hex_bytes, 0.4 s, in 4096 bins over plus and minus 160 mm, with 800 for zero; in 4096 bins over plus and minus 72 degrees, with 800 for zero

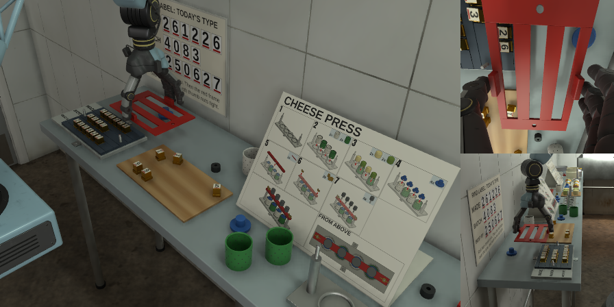R -231 625 1191, 1 100 1, 73 -1 68, 139, tips 0 -84 177, 30 84 178, 0 78 181, -30 85 178. Camera 735, 0 56 83, 100 -1 0

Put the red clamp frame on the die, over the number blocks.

B644997CB8008008002F5800800800800800800800800800800800800
